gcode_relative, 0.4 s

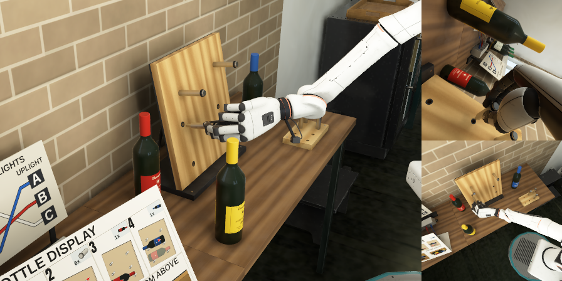R 797 -103 226, 86 -46 -20, 47 88 2, 6, tips 21 52 176, 33 77 177, 8 82 177, -15 61 79, -31 59 72. Base. Camera 930 1244 897, -8 -88 -47, -100 8 2

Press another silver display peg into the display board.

G91 G1 X-1.3 Y-6.6 Z-4.7 A-1.0 B-0.8 C-0.8 S0.0
